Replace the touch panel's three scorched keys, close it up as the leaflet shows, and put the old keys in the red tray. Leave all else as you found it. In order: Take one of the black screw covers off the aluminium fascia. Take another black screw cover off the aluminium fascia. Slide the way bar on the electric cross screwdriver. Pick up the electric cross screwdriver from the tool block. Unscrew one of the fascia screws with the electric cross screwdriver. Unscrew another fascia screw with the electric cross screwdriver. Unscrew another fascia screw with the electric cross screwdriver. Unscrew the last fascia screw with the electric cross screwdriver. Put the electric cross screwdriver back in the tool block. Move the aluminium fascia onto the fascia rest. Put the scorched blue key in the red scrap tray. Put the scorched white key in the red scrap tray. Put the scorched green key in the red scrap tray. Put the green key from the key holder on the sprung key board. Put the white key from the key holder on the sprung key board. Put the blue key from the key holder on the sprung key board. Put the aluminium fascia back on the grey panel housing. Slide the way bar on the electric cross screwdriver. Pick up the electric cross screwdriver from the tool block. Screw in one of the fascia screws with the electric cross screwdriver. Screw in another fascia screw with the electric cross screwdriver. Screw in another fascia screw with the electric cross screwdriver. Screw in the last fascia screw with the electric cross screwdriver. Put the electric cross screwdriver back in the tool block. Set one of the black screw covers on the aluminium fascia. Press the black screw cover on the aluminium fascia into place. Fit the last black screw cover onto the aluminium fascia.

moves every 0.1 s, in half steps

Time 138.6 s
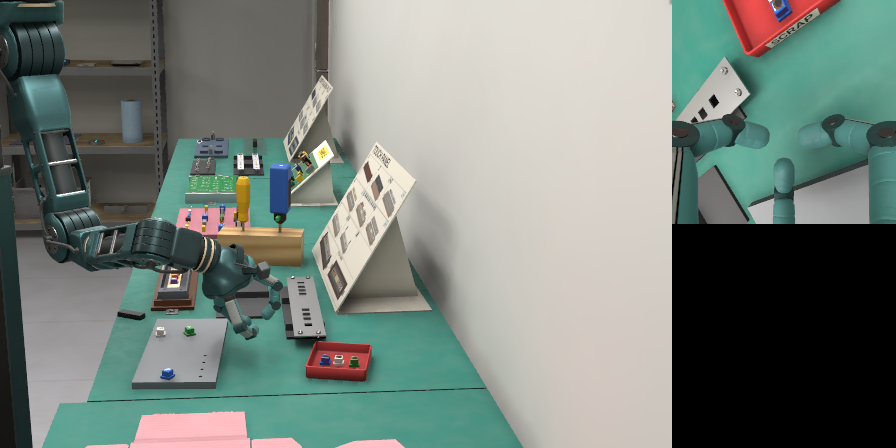C515 R464646625543588520421548462028t500477636i519511637m481511636e381613652

R420520525503480495500
R447516517503488498500
R473510508
R491504502
hold
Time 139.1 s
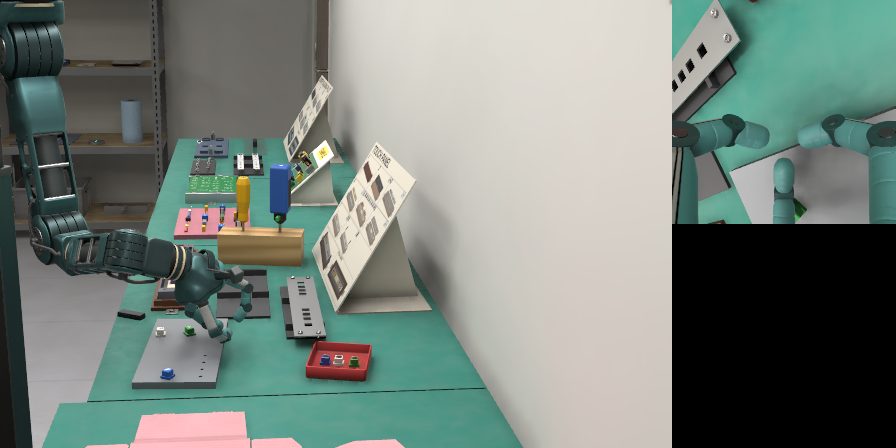C515 R454648628543587525425550457028t500477636i519511637m481511636e373616656

hold
R500496500
R500486500e500486500
R500470500e500468500
R500454500e500456500
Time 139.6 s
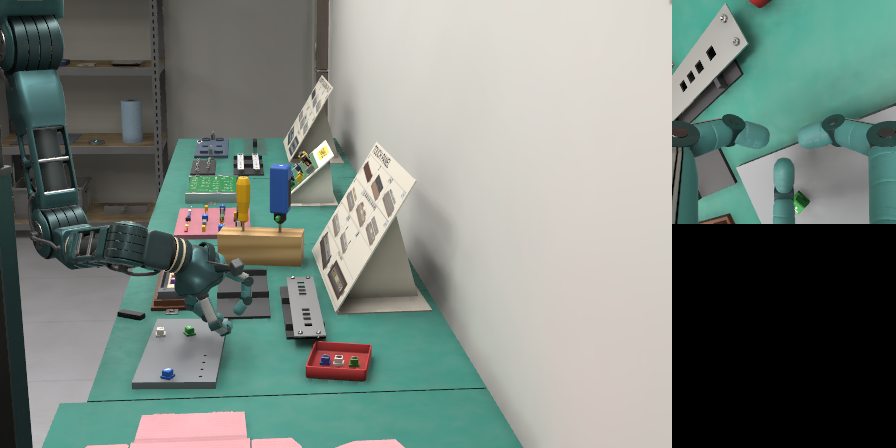C515 R454644628543587525425550457028t500477636i519511637m481511636e374613656

R500444500e500456500
R500448500e500456500
R500454500e500456500
R500456500e500456500
R500456500e500456500
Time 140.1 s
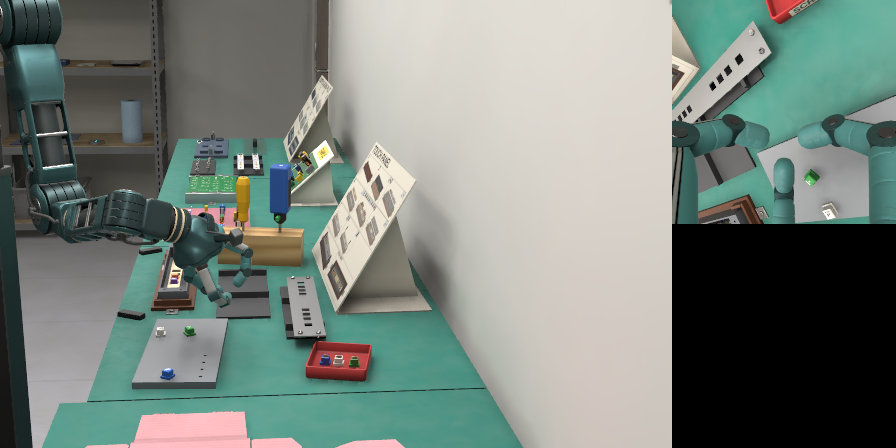C515 R454631628543587525425550457028t500477636i519511637m481511636e374601656

R500458500e500456500
R500460500e498456501
R500468500e498456501
R500482500e498470501
hold
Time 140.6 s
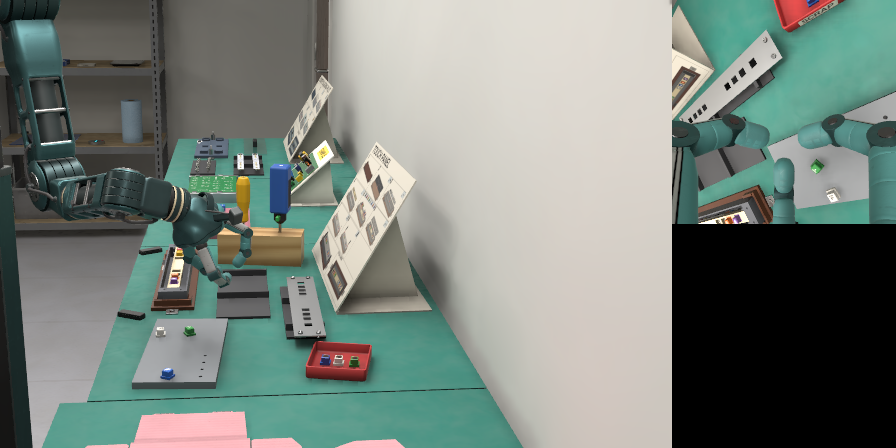C515 R454623628543587525425550457028t500477636i519511637m481511636e374591656

hold
hold
hold
R483506508
R465516517
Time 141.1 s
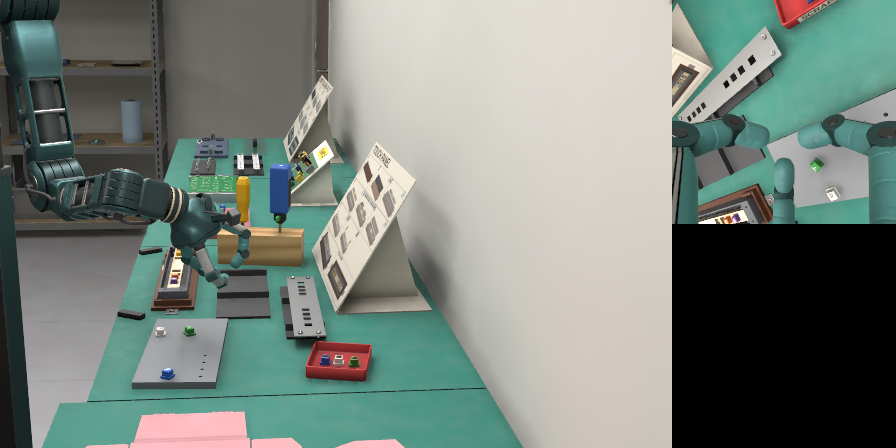C515 R452624629543587525425550457028t500477636i519511637m481511636e373591657

R441528529
R425534537499500498500
R419542539
R426544536
R447542524500498500500
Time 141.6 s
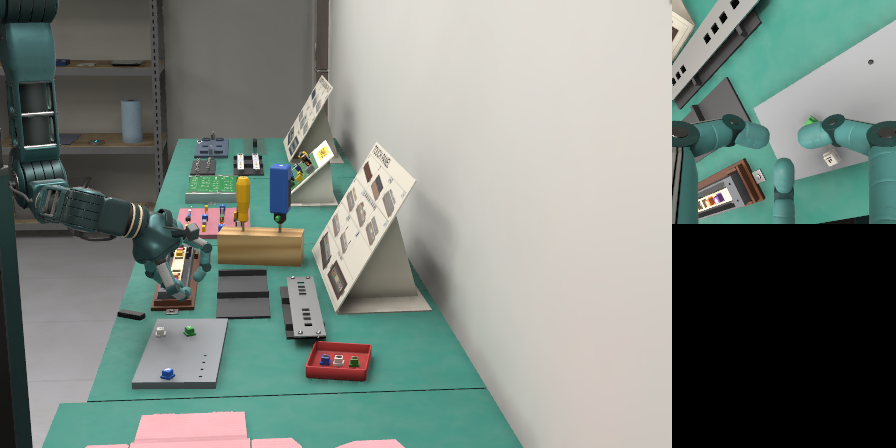C515 R434634638544586525425550457028t500477636i519511637m481511636e361593671

R472536512
R488522504
hold
R500500500
hold
R503502500
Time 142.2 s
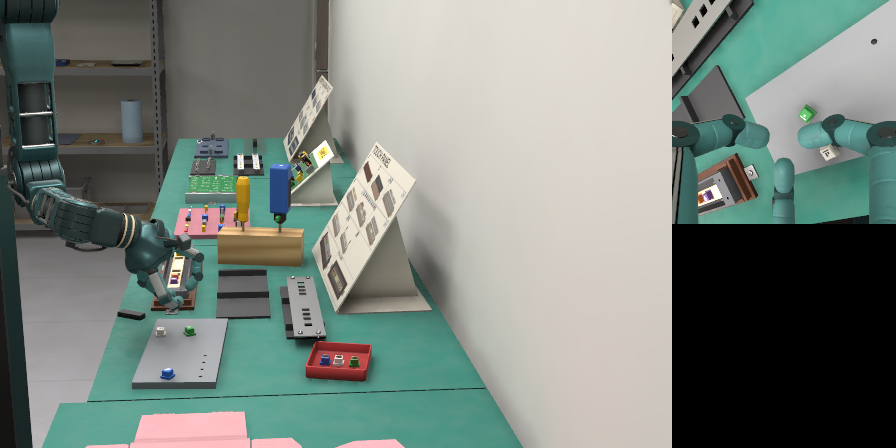C515 R431638639544586525425550456028t500477636i519511637m481511636e359593673

R509516498
R516532498
R524544499501500502500
R527546499
R520538499
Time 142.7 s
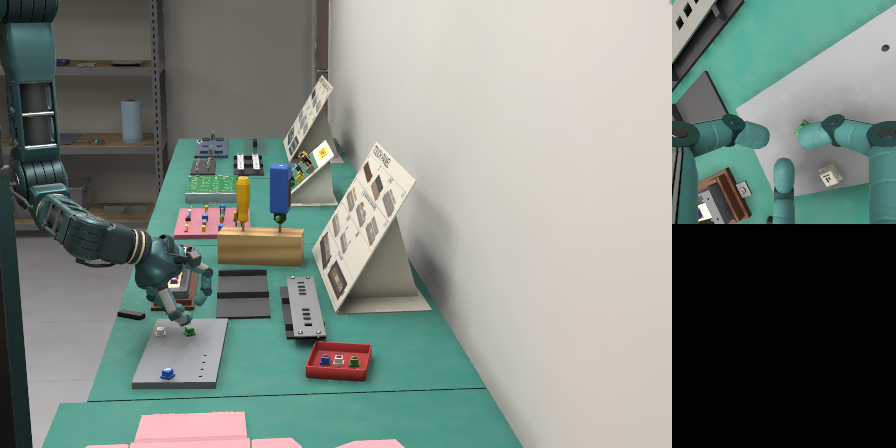C515 R436646638543587526425550457028t500477636i519511637m481511636e361593670

R510530500
R503522500
R500518500
hold
hold
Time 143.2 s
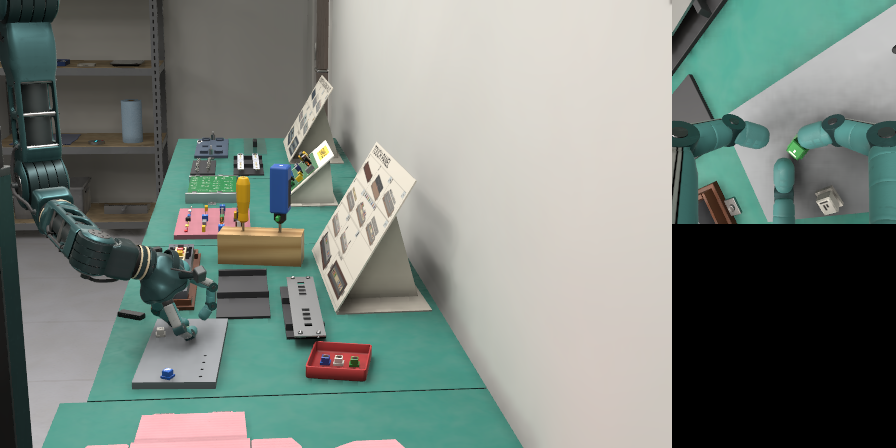C515 R437652638543587526425550457028t500477636i519511637m481511636e363593668

R502500499
hold
Rt500503500i498499500m502499500
Rt500509500i496497500m507496500
Rt500505500m504498500
Rt500504500i496497500m504498500
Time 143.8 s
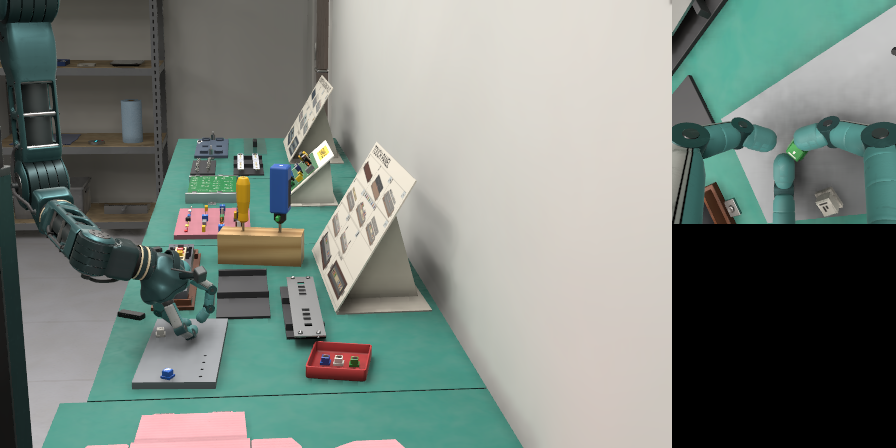C515 R437652638543587525425550457017t500484636i515509637m485508636e363593668

Rt500503500i496497500m504498500
Ri496497500
Rt500499500i499499499m501499499
Rt500500499i496498497m503498497
Rt500502498i494496495m506496495
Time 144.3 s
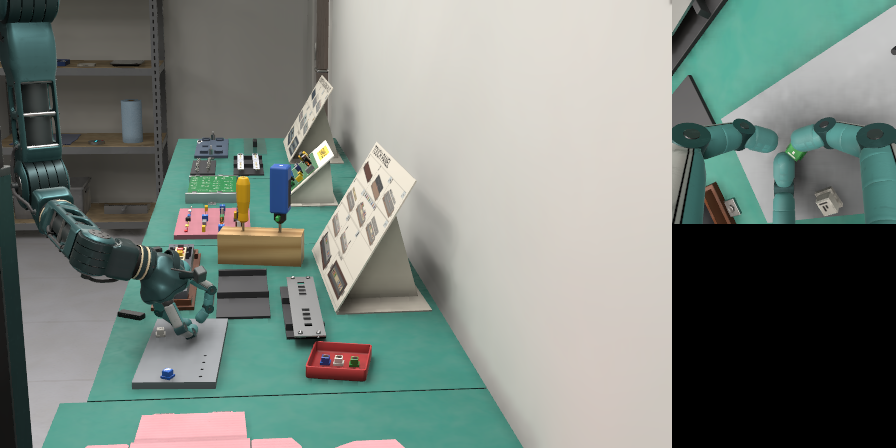C515 R437652638543587525425550457014t500485636i514508637m486508637e363593668

Rt500503497i493496494m507496494
Rm507496495
Rt500501499i493496495
hold
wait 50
R500496500
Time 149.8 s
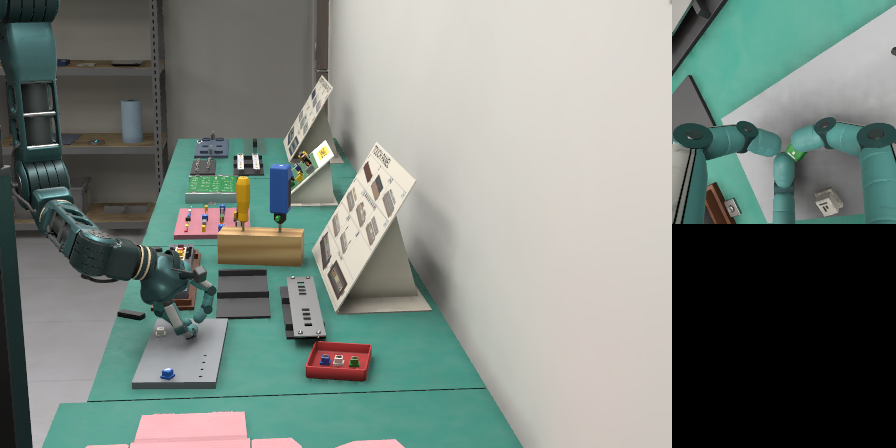C515 R437652638543587525425550457012t500488633i514508637m486508637e363593668

R500484500
R500468503498498501500
R495460517498494501500
R490458539497488502500
R483462572495476504500
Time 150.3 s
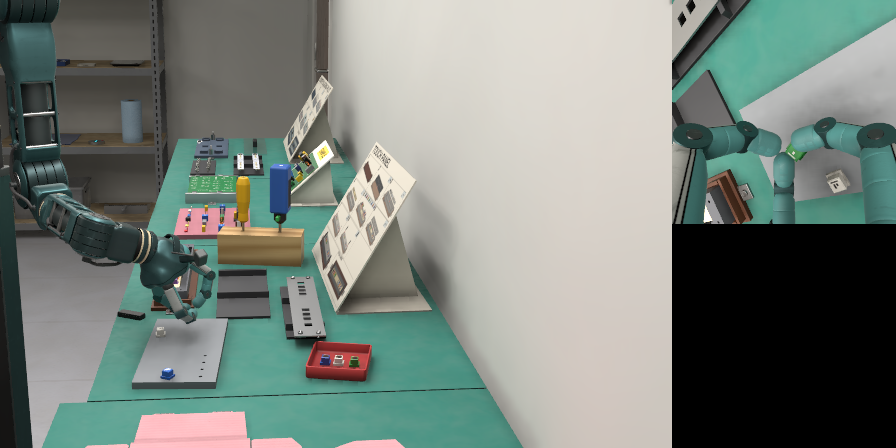C515 R436644642541587526426549453012t500488633i514508637m486508637e361593671

R477466600495466504500
R472472619497460505500
R470478626497456505500
R470484629498454504500
R471488630500454503500
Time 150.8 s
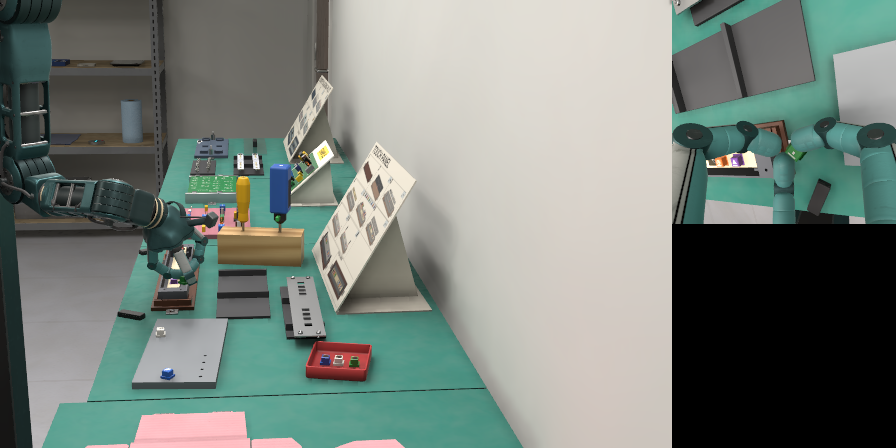C515 R429637671527590533445543428012t500488633i514508637m486508637e351593679

R469490632501456502500
R471492630504456502500
R469496632506454501500
R471498630506454501500
R470502629507454499500
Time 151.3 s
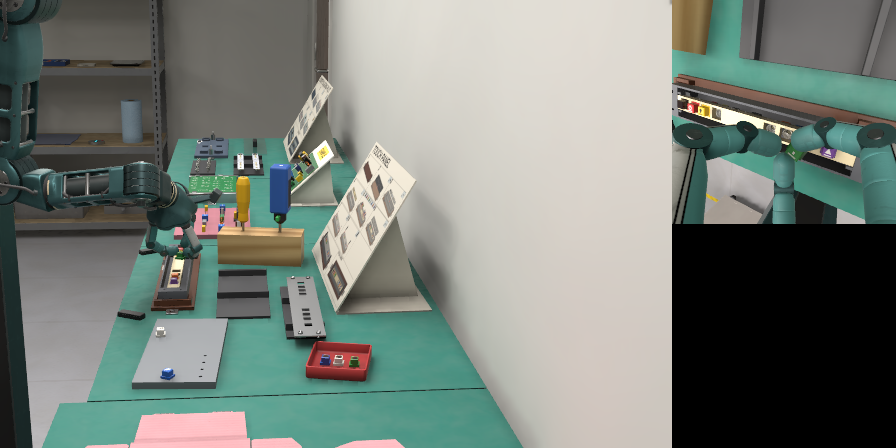C515 R421636705510591541477543413012t500488633i514508637m486508637e346592674

R472506629510456500500
R473514624512458498500
R476520611512464498500
R482526581509474498500
R490526549507484499500
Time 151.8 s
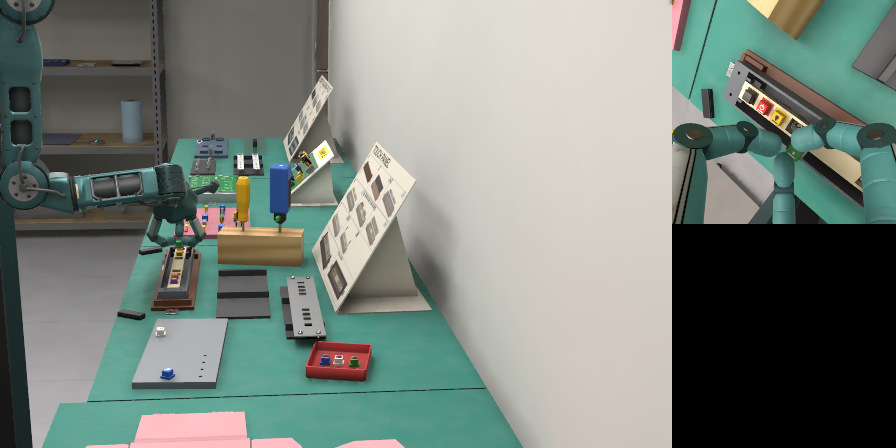C515 R414640734496588548507548413012t500488633i514508637m486508637e355593671

R497518522504492499500
hold
hold
R500500500
hold
hold
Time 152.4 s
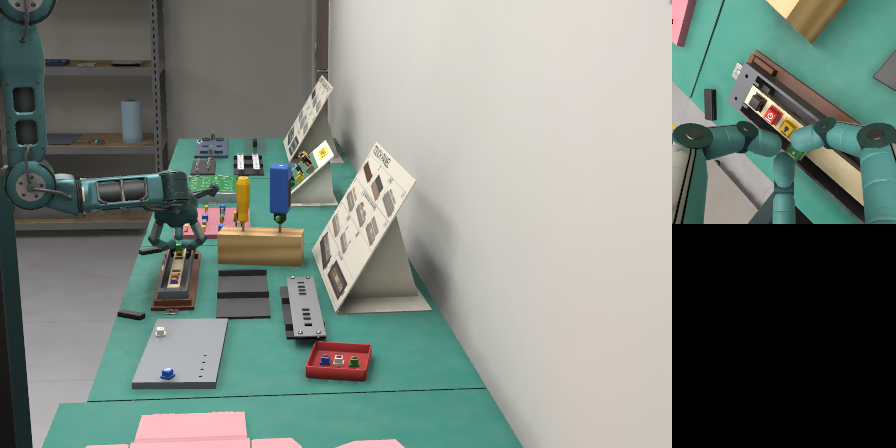C515 R414642737495587549510550414012t500488633i514508637m486508637e356593671

hold
hold
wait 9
R499514498501498502500
R499524498
R500524500
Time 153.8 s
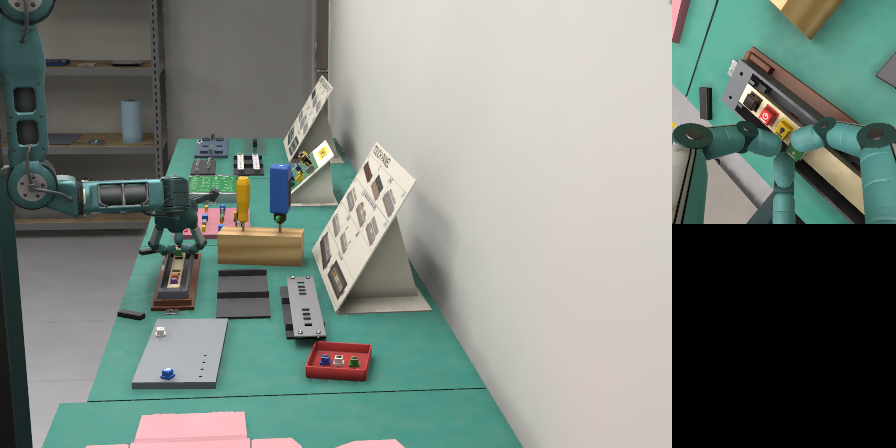C515 R413645736494586550510550414012t500488633i514508637m486508637e357593672

R500514500
R500510500
R500508500
R500506500
hold
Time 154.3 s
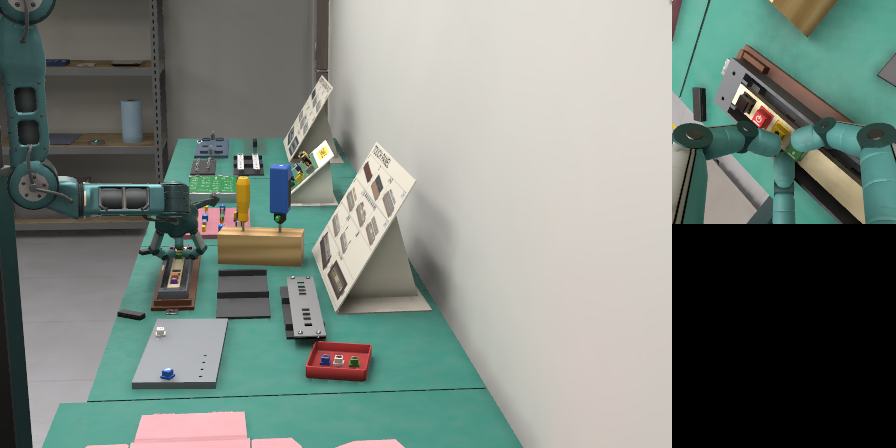C515 R413647736494586550510550414012t500488633i514508637m486508637e358593672

hold
hold
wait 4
Rt500497501i496498496m504498496
Rt500493503i501501499m498501499
Rt500491503i505503500m495503500
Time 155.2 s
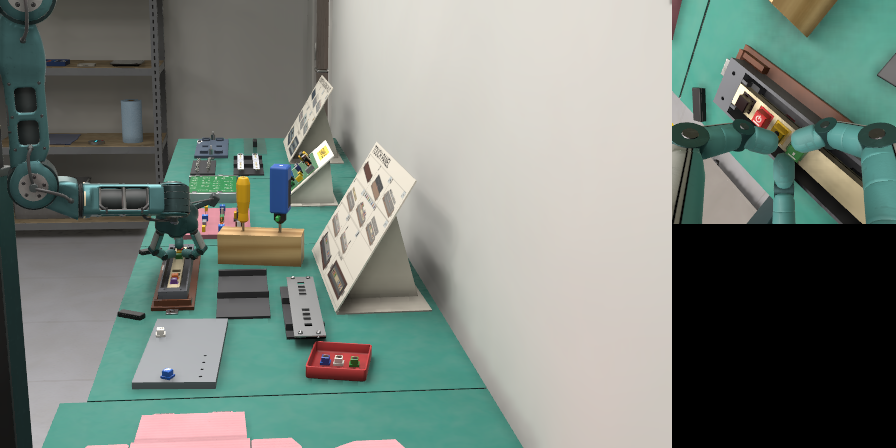C515 R413647736494586550510550414016t500484635i514508636m486508636e358593672

Rt500493502m495503501
hold
hold
hold
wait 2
R502482499
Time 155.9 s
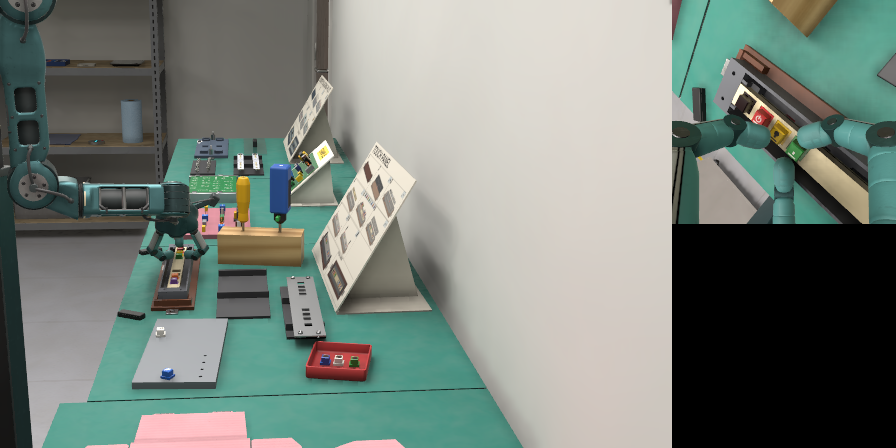C515 R413647736494586550510550414027t500478637i519511637m481511637e358593672

R505464496499498496500
R519458482491494479500
R535464467481488464500
R550472453472480448500
R559478446466474441500
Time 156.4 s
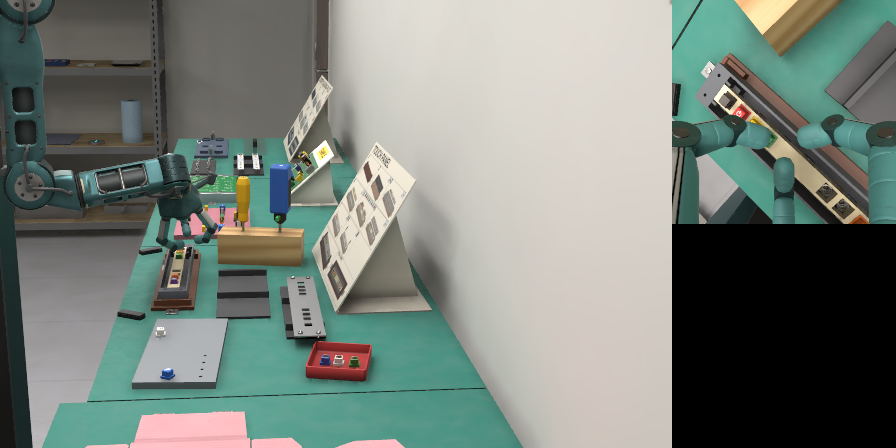C515 R422638728515592537532531410027t500478637i519511637m481511637e356593671

R562482440464468439500
R562486440463466440500
R558488441461462444500
R552490443459460448500
R549490446459456451500
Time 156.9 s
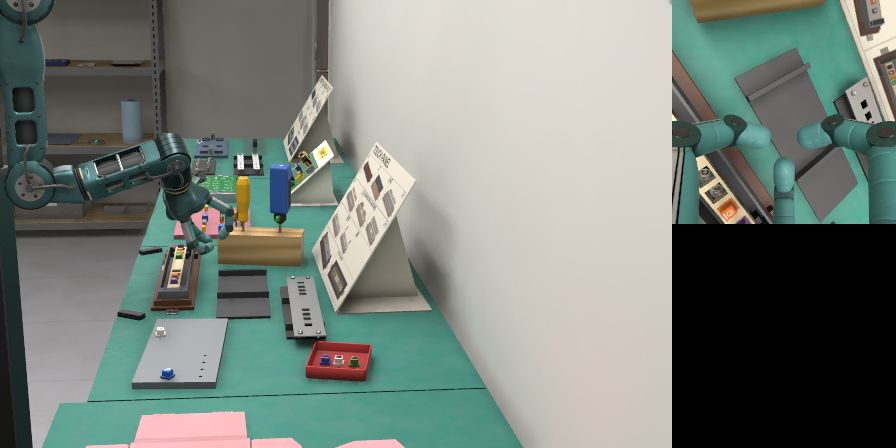C515 R438635713551584518563478425027t500478637i519511637m481511637e357593672

R544494450457454455500
R540494450455452459500
R535494454455450462500
R529494456453448466500
R522496457449446471500
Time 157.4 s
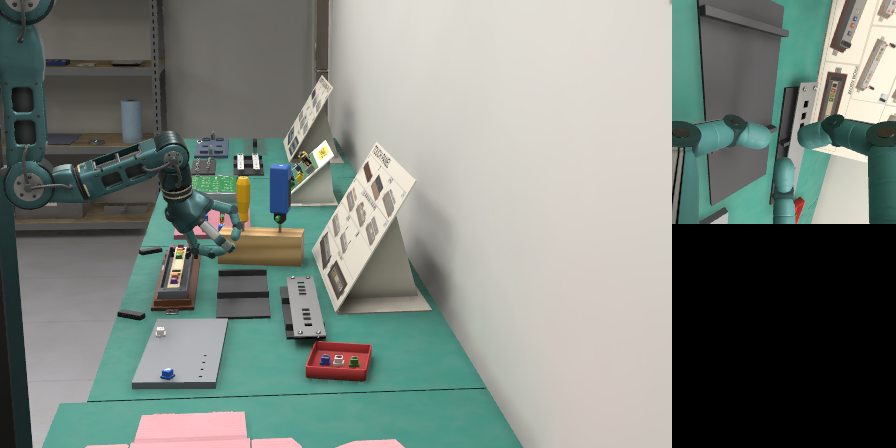C515 R447633700570569515571434475027t500478637i519511637m481511637e356593672

R516496456449446477500
R512496457448446483500
R508496455447444488500
R502496455445444492500
R497496451445446498500
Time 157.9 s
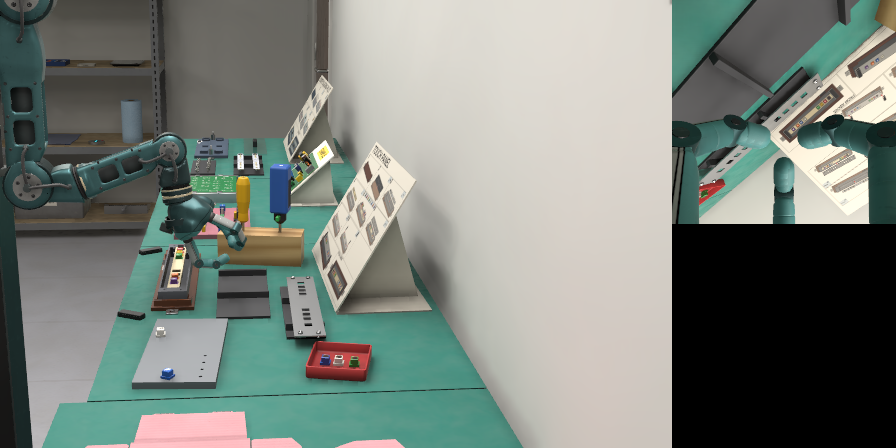C515 R449632689570569519558430542027t500478637i519511637m481511637e356593672

R492496448443446502500
R488498443442448508500
R484498438443450512500
R479498432442454518500
R474500429441456522500
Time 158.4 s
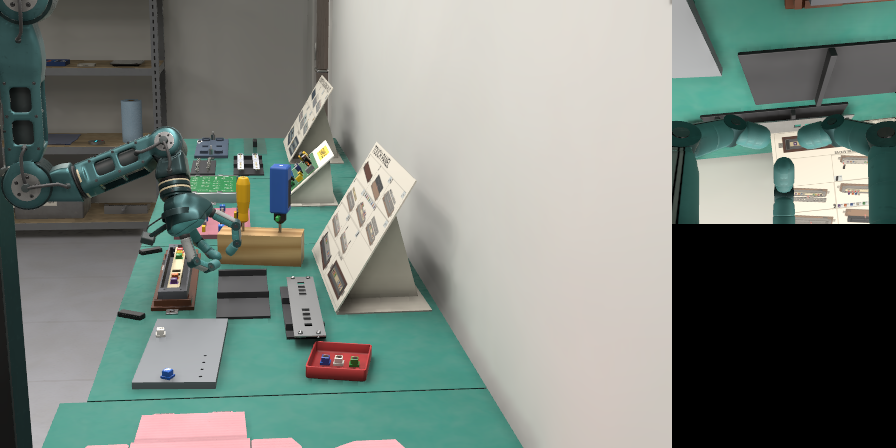C515 R445631672555583509532469589027t500478637i519511637m481511637e356593672

R470502424440458527500
R465504418439460533500
R463506415439466536500
R459510413440470540500
R454514414440474543500
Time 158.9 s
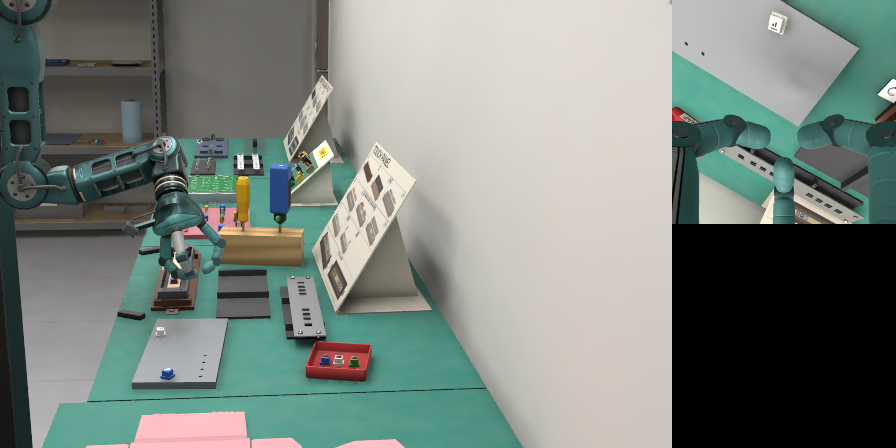C515 R435633650527593476501525597027t500478637i519511637m481511637e354593672

R454518416442478543500
R462522436455486536500
R474524457470492526500
R487518480484496512500
R497508492
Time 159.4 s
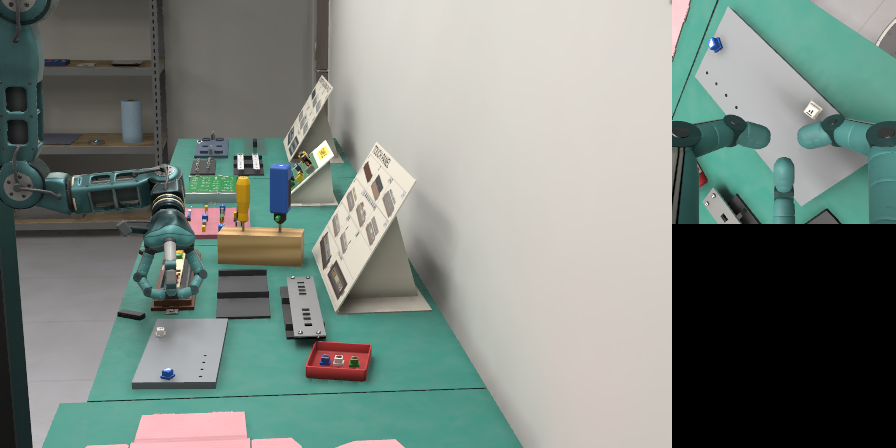C515 R427638637509587451483550585027t500478637i519511637m481511637e353593672

hold
hold
R495518497
R488534489500502500500
R482546481
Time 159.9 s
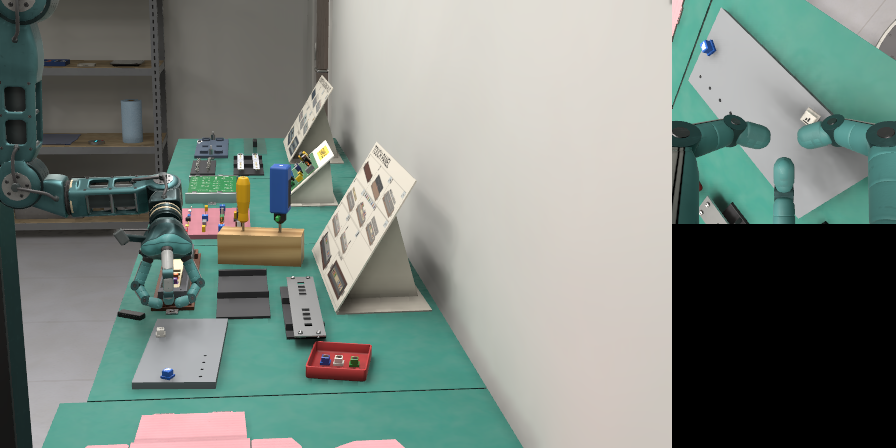C515 R425642635509586451484550585027t500478637i519511637m481511637e352593672

R480546478
R482540484
R491530492
R498524497
R500518500
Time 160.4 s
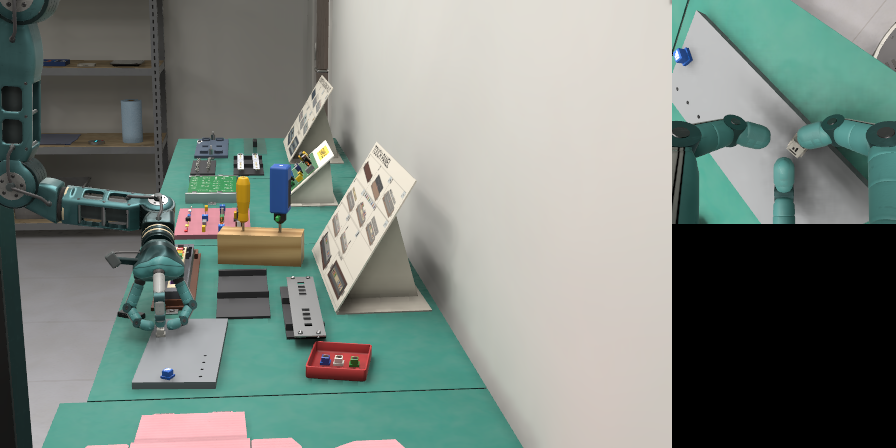C515 R422651632509587451484550585027t500478637i519511637m481511637e351593672

R500510500
hold
hold
hold
Rt500506500i495497500m505497500
hold
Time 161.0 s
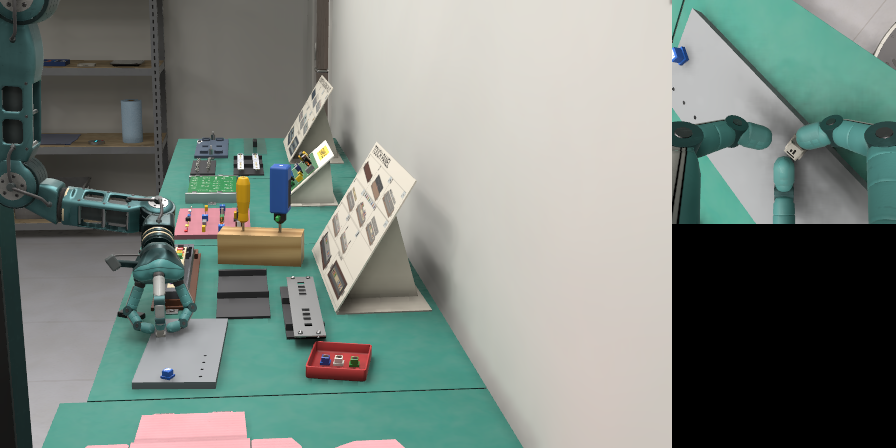C515 R422652632509587451484550585022t500481637i517510637m483510637e351593672

Rt500505500
Rt500504500i495497500m505497500
Rt500504500
Rt500500499i498499498m502499498
Rt500500498i496497496m504497496
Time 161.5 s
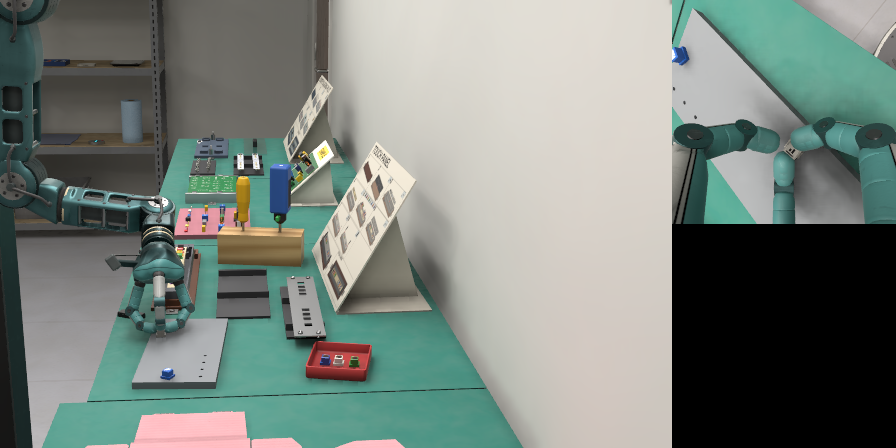C515 R422652632509587451484550585014t500486636i514508637m486508637e351593672

Rt500502497i493496494m507496494
hold
hold
hold
R500484500
R504468502503502498500
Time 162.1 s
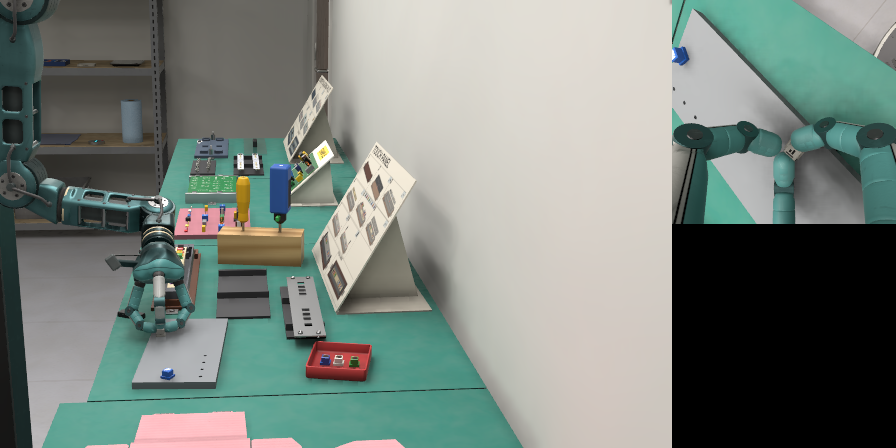C515 R422651632509587451484550585012t500489634i514508637m486508637e351593672

R513460510510506490500
R526464523519512479500
R545470541532520467500
R561476554543528458500
R569480561550534453500
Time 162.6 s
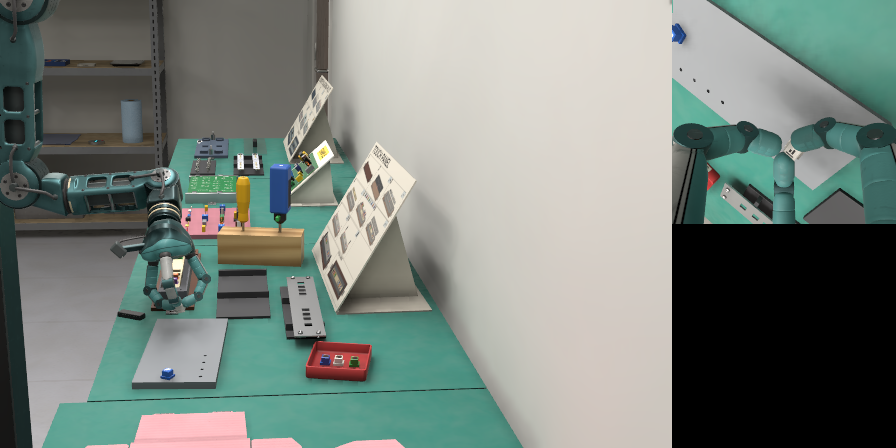C515 R431642640524592468505532595012t500489633i514508637m486508637e353593672

R569484561551538455500
R566486560550540457500
R563488557552542459500
R558490554553546463500
R555492550552548466500
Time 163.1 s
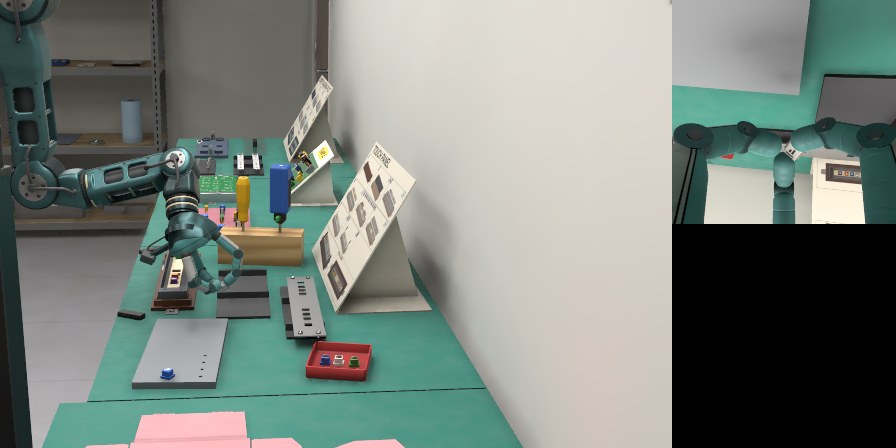C515 R449639656552585494543480588012t500489633i514508637m486508637e361593673

R550494547552550472500
R545494544553550476500
R537494540552552479500
R528494539553554483500
R520496538553556489500
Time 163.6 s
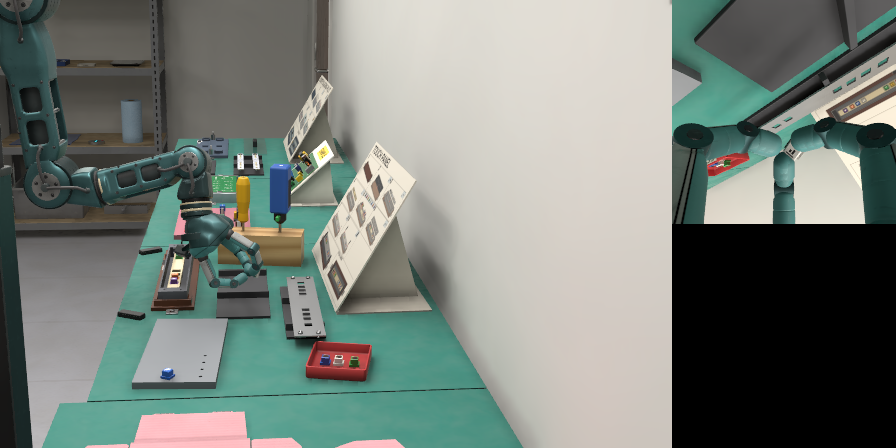C515 R460637668569573501566437541012t500489633i514508637m486508637e367593673

R513494536555556495500
R503496536554556500500
R496496537553556506500
R484496538553556512500
R475496540552556517500
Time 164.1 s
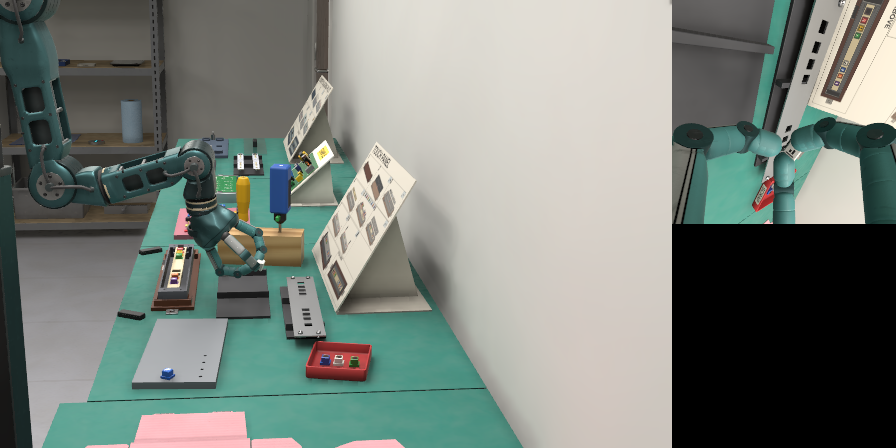C515 R461636677568573500571434474012t500489633i514508637m486508637e369593673

R464498544551554523500
R455500546551550529500
R447500549550548534500
R440500553548546538500
R432502556548544544500
